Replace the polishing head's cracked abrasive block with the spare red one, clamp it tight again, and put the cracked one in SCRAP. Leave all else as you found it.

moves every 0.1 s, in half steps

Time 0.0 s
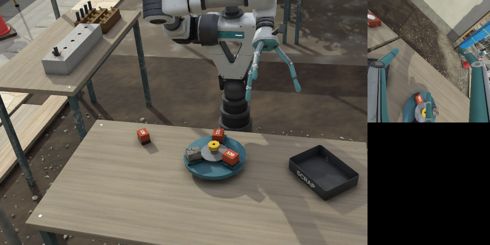C536 R550681543492557418400491504175t500404700i583548700m417548700e468634610

R504498503
B500504500
B500515500
B500530500
B500544500
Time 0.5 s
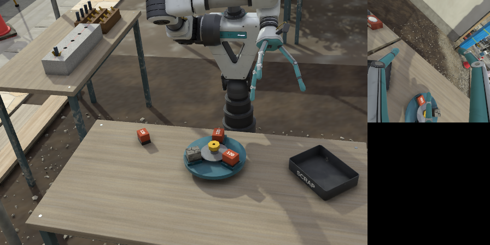C536 R556680542492557418400492504175t500404700i583548700m417548700e475634608

R521502497 B500554501
B500560501
B500561500
B500558500
B500551501
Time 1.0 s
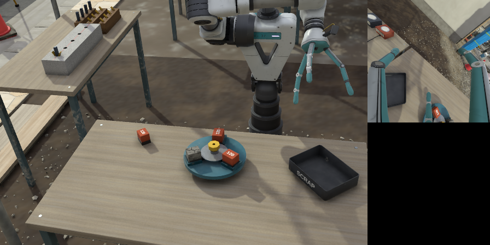C536 R590681533492557418401490503175t500404700i583548700m417548700e505634601

B500541501
B500529500
B500514500
hold
hold
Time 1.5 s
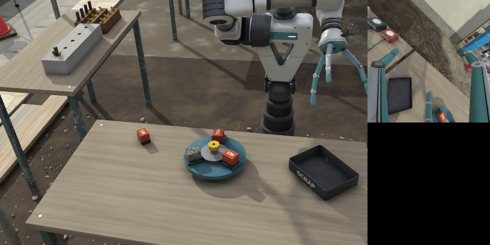C536 R599681531492557418401491503175t500404700i583548700m417548700e515634598

hold
hold
hold
hold
hold
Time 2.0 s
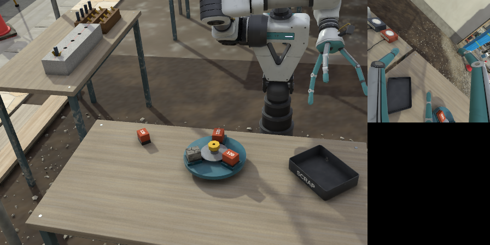C536 R599681531492557418400491503175t500404700i583548700m417548700e516634598

hold
hold
R486506510502508488500t500501500i499500500m501500500
R467516518504518474500t500507500i494497500m506497500
R439532530506534456500t500512500i490494500m510494500
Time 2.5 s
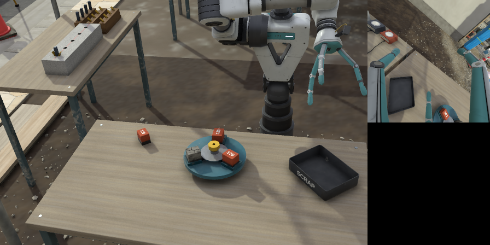C536 R596683533492558419400499509170t500408700i579546700m421546700e514634598

R416542539508546443500t500511500i490494500m510494500
R399552546510556431500t500511500i491494500m509494500
R392556552508562426500t500511500i491494500m509494500
R387558555510568427500t500511500i491495500m509495500
R387558555510570427500t500511500i490495500m510495500
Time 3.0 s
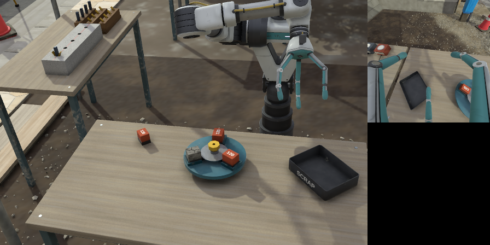C536 R577693541492566425417537542136t500426700i565537700m435537700e494644598

R388558553510574429500t500511500i490495500m510495500
R388560553510574431500t500511500i490495500m510495500e390570539
R388558553511576433500t500511500i490494500m510494500e390570549
R388558553511578435500t500511500i490494500m510494500e391570559
R388558553511580437500t500511500i490494500m510494500e394572568
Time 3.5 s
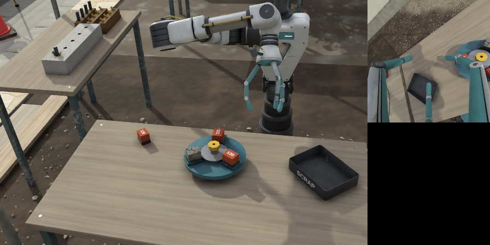C536 R551707553491577436481561577098t500445700i548528700m452528700e472658606

R388558553511582439500t500511500i490494500m510494500e400572577
R390558553510584441500t500512500i490494500m510494500e399574587
R388558553510586443500t500512500i490494500m510494500e405568600
R390560553510588445500t500505499i493496499m507496499
R388558553509588449500t500520496i475485494m525485494
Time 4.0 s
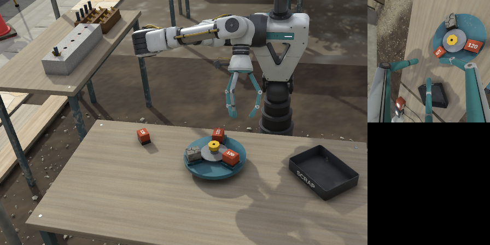C536 R528719564491585448550549571065t500461699i534520699m466519699e453672623

R392556552509586453500t500502500i498499500m502499500
R398554548508582457500t500514498i484490497m517490497
R416546541507570465500t500491502i511506503m489507503
R435534531506554475500i507504501
R461518521504534484500m488507502
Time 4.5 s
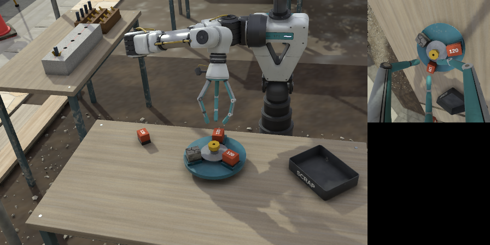C536 R509730572490590457588528538058t500464699i530517699m470518699e441682644

R482508512
hold
hold
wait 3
R506496501
hold
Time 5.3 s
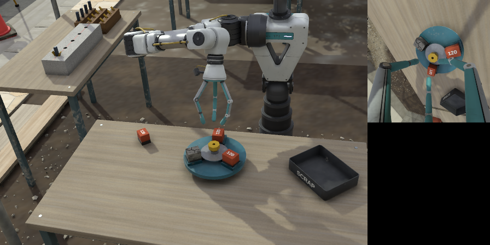C536 R508730573490590458591525534061t500463699i532518699m468519699e440683646

R506496501
hold
R504496503
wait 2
R503504496505510495500t500501500m501499500
R501512492510524487500
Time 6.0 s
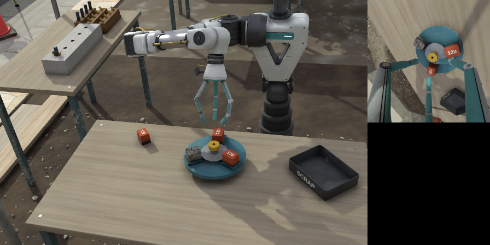C536 R508730573490591459591525533061t500463699i532518699m468519699e441683646

R498526484519542478500
R497536477526558473500e511512467
R498544473532570470500e514512460
R496548471534578472500e517520454
R496550473536578477500e519522452
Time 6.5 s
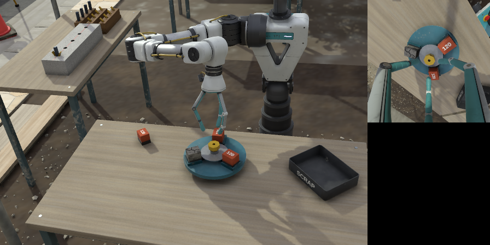C536 R507738570495598479600505498060t500464699i532518699m469518699e443685638

R495550475535572481500
R497550479528558486500
R498552486521544491500
R501552492511526495500
R502550498
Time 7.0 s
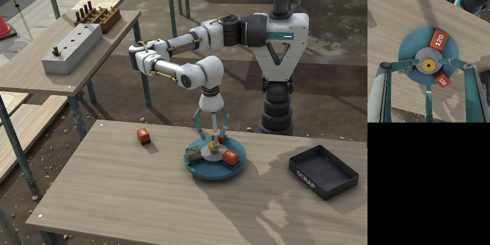C536 R507749567500600499592500460060t500464699i532518699m469518699e446690631

R502536500
hold
R502506502500500502500
hold
hold
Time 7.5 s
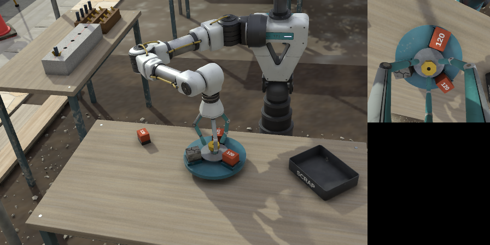C536 R507754567500600500591500458060t500464699i532518699m469518699e446692631

R504496501500500500500
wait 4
R502498500t500506500i496498500m505497500
Rt500511500i491495500m510495500
Rt500512500i490494500m510494500
Rt500511500i490494500m510494500
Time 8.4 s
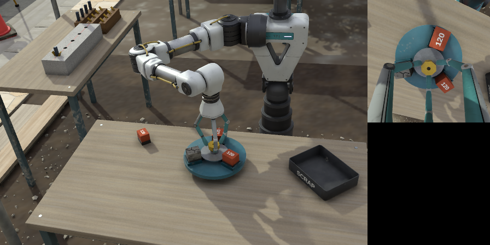C536 R507754567500600500591500458041t500474699i524514699m477514699e446692631

Rt500505500i496498500m504497500
Rt500502500i499500500m501499500
R504498501500492500500t500517494i479488493m521488492
R504498501500484500500t500534486i460477480m541477479
R504498501500470500500t500545479i447469469m553469468
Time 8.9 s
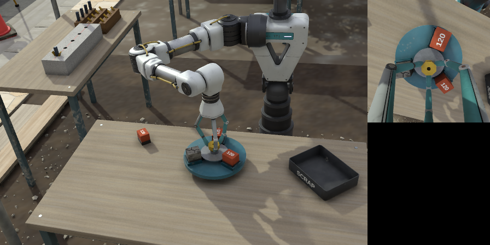C536 R507754567500600500592500461034t500477699i521512699m480511699e446692631

R504498499500460500500
R504496499500442500500i449471470m553469468
R504496499500424500500t500542481
R504496499500398500500i448472470
R504496501500376500500e497496504
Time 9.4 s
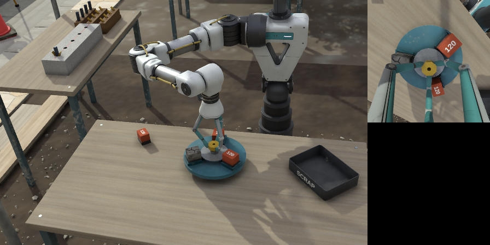C536 R506754567500600500600500502032t500478698i521511699m481512699e446693631

R506496501500358500500
R506496501500352500500
R506496501500348500500
R506496501498348500500
R506496501498348500500e499498504
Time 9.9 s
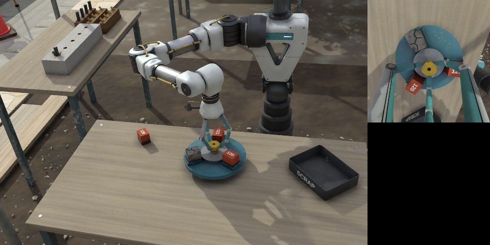C536 R507754567500600500553500585032t500479698i520512699m481512699e446692630

R506496503500348500500t500541482m552467468
R504496503500346500500
R504496503500348500500
R504496503498348500500
R504496503498348500500
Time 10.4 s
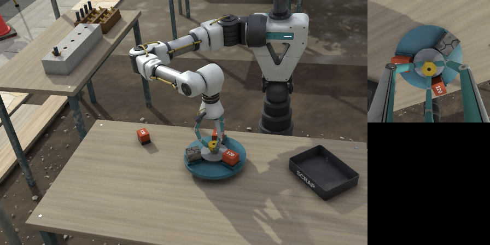C536 R507754567500600500453500588032t500479698i520512698m480512699e447692630

R504496503500348500500t500534486i455476477m545472475e497498506
R502496502500348500500t500528490i462480483m538476481
R502496502500350500500m539476480
R502496502500350500500m540476480
R502496502500350500500
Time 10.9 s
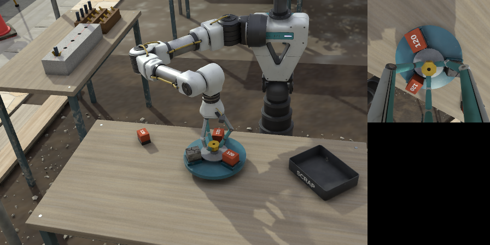C536 R507754567500600500400500504033t500478698i519512699m479511699e447692630

R502496502500348500500t500531489i460478481m543475478e495498507
R502496502500348500500t500536486i456475477m548473474
R500496500500348500500t500540483i451472472m553470469
R500496500500348498500t500541482i449471470m554469467
R500496500500350498500
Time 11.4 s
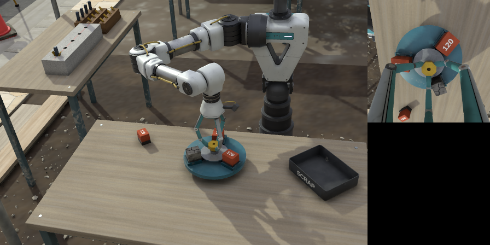C536 R507754567500600500446500416032t500478698i519512698m480511699e446692631

R500496500500350500500
R500496498500356500500t500532487i460478480m543476478e500498502
R502496498500386500500t500511497i485492495m515491495
R502496498500422500500t500499500i500501500m499500500
R502496498500458500500t500499500i501501500m499501500
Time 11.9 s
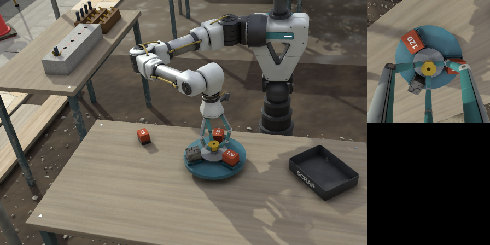C536 R507754567500600500531500405035t500476699i520512699m478511699e446692631

Rt500499500i501501500m499502500
Rt500499500i501501500m499502500
Rt500496500i505503500m495503500
Rt500494500i505503500m495503500
Rt500494500
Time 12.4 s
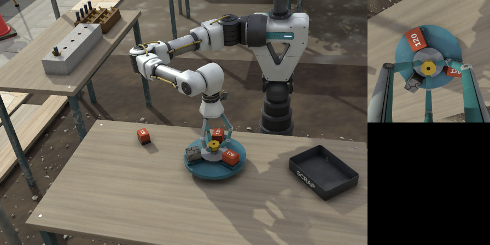C536 R507754567500600500539500408047t500471699i525515699m474515699e446692631

Rt500497501
R502498502500524500500t500500501
R502498502500564500500
R502498502500604500500i501500501
R504498503500628500500
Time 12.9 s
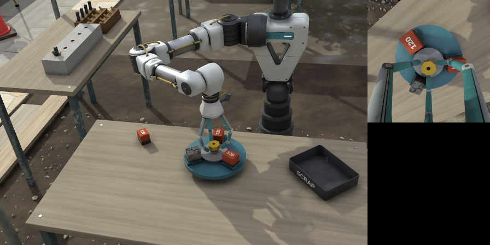C536 R507754567500600500513500401051t500468700i527516699m472516699e446692631

R504498501500638500500e497498504
R504498501500640500500
R502498500500640500500
R502496502500640500500
R502496502500642502500
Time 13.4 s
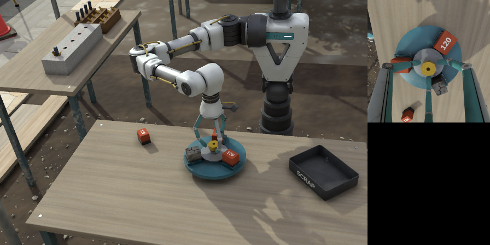C536 R507754567500600500427500432051t500468700i528516700m472516699e446692631

R502496502500642502500e497498504
R504498501500642502500
R504498501500640500500
R504498501498640500500
R502498502498640500500
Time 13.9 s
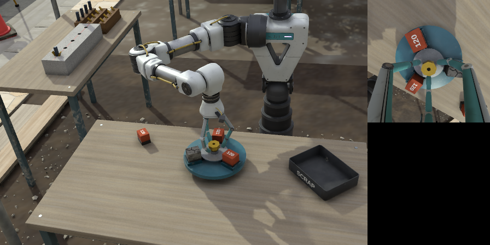C536 R507754567500600500403500523051t500468700i528516700m472516699e446692630

R502498502500642500500e499498504
R502496502500642500500
R502496500500642500500
R502496500500642500500
R502498502500642500500
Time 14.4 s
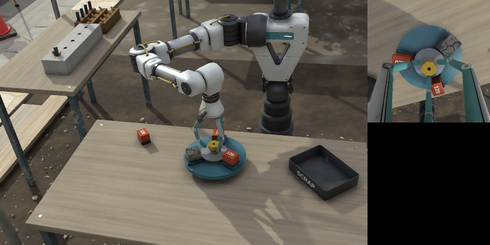C536 R507753567500600500464500593051t500468700i528516700m472516699e446692631

R502498502500640500500e497496506
R504498503500640502500
R504498501500640502500
R504498501500642500500
R502498500500642500500
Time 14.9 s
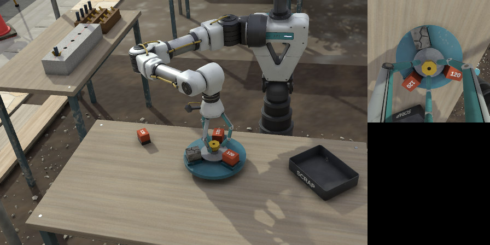C536 R507754567500600500557500582051t500468700i528516700m472516699e446692631

R502498502500642500500
R502496502500642500500
R504498503500622500500t500506500i495497500m505497500e500498502
R502498502500590500500t500512500i490494500m510495500
R502498500500554500500t500506498i493496498m507496498
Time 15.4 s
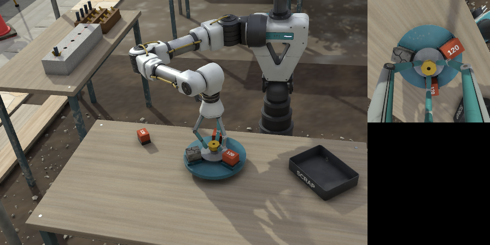C536 R507754567500600500600500507041t500474700i523514700m477513699e446692631

R502496500500528500500t500519494i475486491m524486492
Rt500534486i458476479m541475480
Rt500544481i447470469m551468470
hold
Rt500542482m548468471
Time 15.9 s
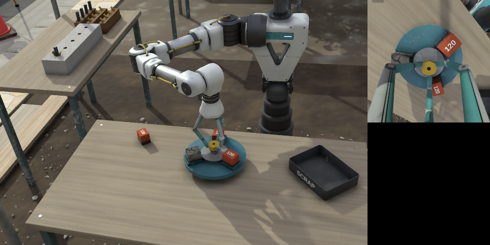C536 R507754567500600500600500495032t500478698i520512699m482513698e446692631

Rm548467471
hold
R504494503
R504492503
hold
Ri449469470m548466471
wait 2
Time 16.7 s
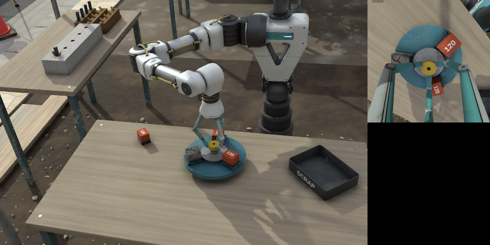C536 R507754567500600500600500495032t500477698i519512699m481512698e446692631

R504492503500458500500
R502492502500414500500
R502492500500378500500
R502492500500366500500t500542482i452467471m550468470
R502492498500362502500e500496500
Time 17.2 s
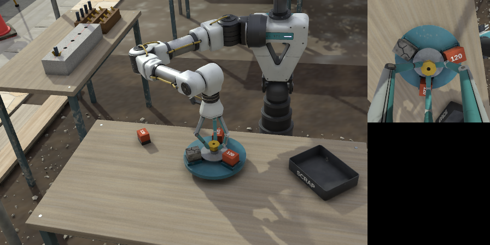C536 R507754567500600500588499547032t500477698i517514699m480511699e446692631

R504492499498360500500e500494502
R504492501498360500500i453466470
R504492501498360500500
R504492499500360500500
R504492499500360502500i454465470
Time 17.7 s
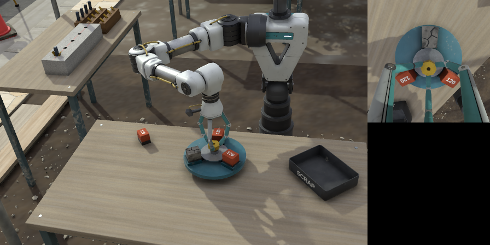C536 R507754567500600500512500599032t500477698i518513699m480511699e446692631

R504492499500358500500
R504492501498358500500e497496506
R504492501498358500500
R504492501498360500500
R504492499500360500500
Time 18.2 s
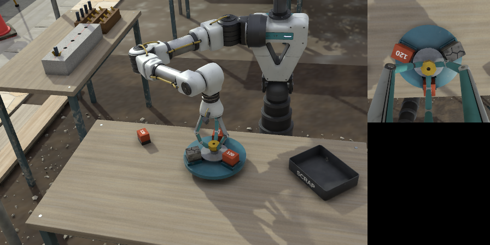C536 R507754567500600500424500566032t500477698i518513699m480511699e446692631

R504492499500360500500t500541482i454464470
R504492501500360500500
R504492501500360500500e495498507
R504492501500360500500i455464470m551469469e495496507
R506492501500358500500e495496507
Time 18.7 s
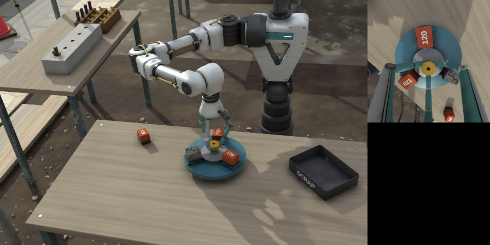C536 R507754567500600500403500475032t500477698i518512699m480511698e446692630

R506492501500358500500
R504492501500358498500
R504492501500360500500
R504492501500360500500
R504492503500360500500i455464471
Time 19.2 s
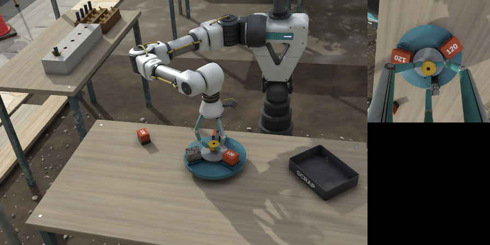C536 R507754567500600500466500406032t500477698i518512699m480511698e446692631

R504492503500366500500t500532488i463474480m539476480e497498506
R504492503500392500500t500511497i487490495m514491495e497496506
R504492503500426500500t500499500i500501500m499500500
R504492503502460500500t500499500i501500500m499501500
R502494502t500499500i502500500m499501500
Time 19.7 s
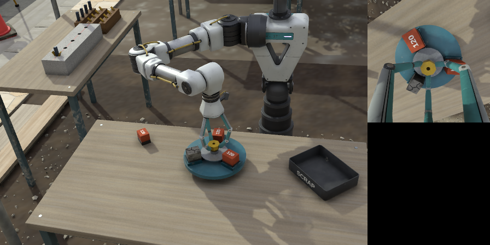C536 R507753567500600500533500406037t500474698i520514699m478511699e446692631

Rt500498500i502500500m499501500
Rt500495500i506502500m496503500
Rt500494501i507503500m495503500
Rt500496501m496503500
Rt500499501i502501500
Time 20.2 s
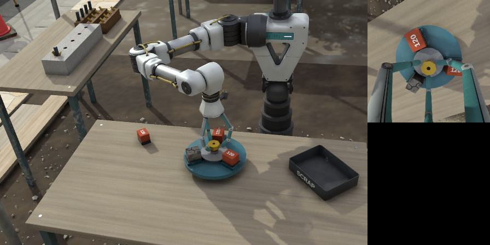C536 R507753567500600500536500407050t500468699i527516699m473515699e446692630

hold
R502500500
hold
hold
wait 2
R504498503498544500500
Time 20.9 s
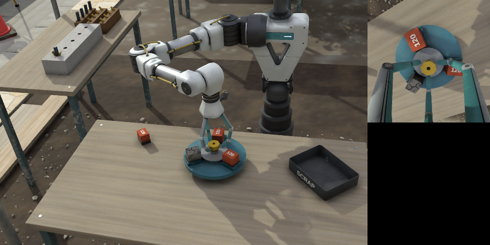C536 R507753567500600500535500407051t500469699i527516699m472516699e446692630

R502498502498586500500
R502498502500622500500
R502498502500636500500
R502498500500640500500e500498502
R504498503500640500500
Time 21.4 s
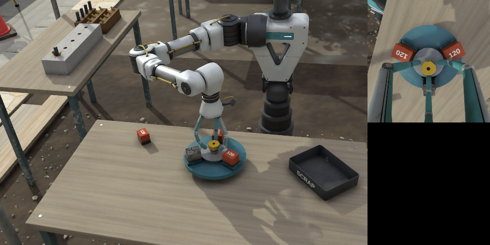C536 R507753567500600500463500407051t500469699i527517699m472516699e446693631

R504496503500640500500
R504496503500642500500
R502496500500642500500
R502498500500642502500e497498504
R502498500500642502500
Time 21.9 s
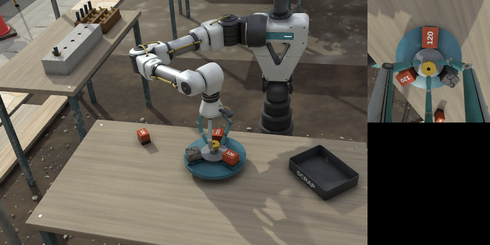C536 R507753567500600500402500478051t500469699i527517699m472516699e446692631

R502498502500642500500
R504498503500642500500
R502498502500642500500
R502498502500640500500e497498506
R502496500500640502500
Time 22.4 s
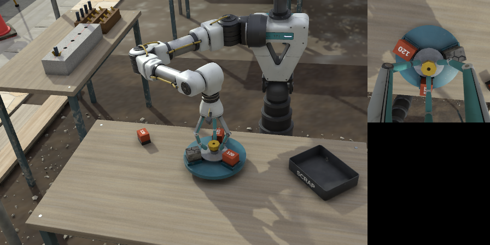C536 R507753567500600500428500569051t500469699i527517699m472516699e446692631

R502496500500642502500
R504496501500642502500
R504498501500642500500
R504498503500642500500e497498506
R502498502500642500500
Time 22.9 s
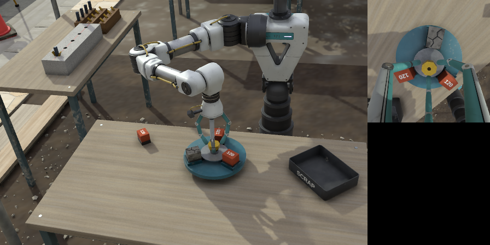C536 R507753567500600500517500599051t500469699i527517699m472516699e446692631

R502498502500642500500
R502496500500640502500
R502498500500640502500
R504496501500640502500
R504498503500636500500t500503500i498498500m502499500e497498506
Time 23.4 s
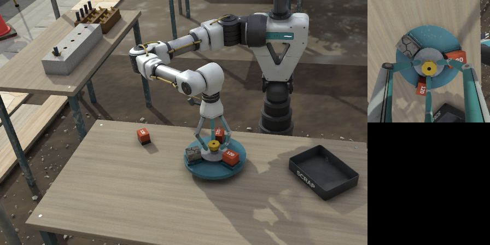C536 R507753567500600500591500542051t500469699i527517699m472516699e446692630

R504498503500608500500t500508500i494496500m507496500
R502498502500574500500t500511500i490494500m510495500
R502496500500540500500t500505499i495497499m505497499
Rt500517494i480488493m520489493
Rt500533486i460477480m538477481
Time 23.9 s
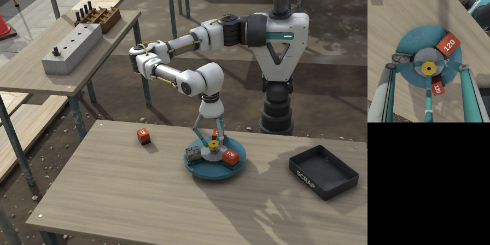C536 R507753567500600500600500491036t500476699i522512699m480512699e446692631

Rt500543480i448470470m549471471
R504496503t500541482m548472472
hold
R506494503498476500500t500539483i449469470
R506494503498434500500
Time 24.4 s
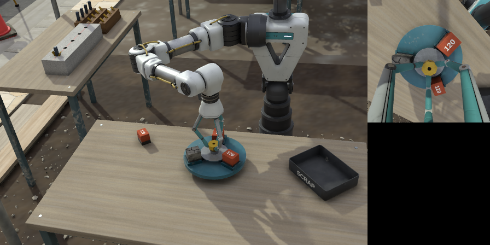C536 R506754567500600500600500492032t500478698i520513698m480510698e446692631

R506494503500396500500
R504494501500372502500i452468471m551476472
R504494501500362502500
R504494501500358500500i453466471m552478472e497498504
R504494503500358500500
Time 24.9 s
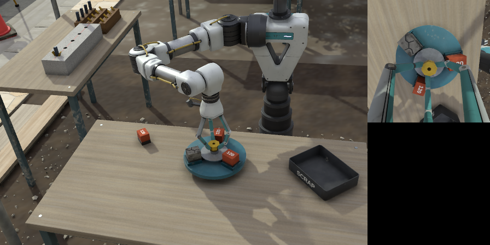C536 R507754567500600500574500567032t500478698i519514698m479509698e446692631

R504494503500358500500
R504494503498358500500
R504494503498358500500
R502494502500358500500i453465470m552478471e497498506
R502494502500358500500
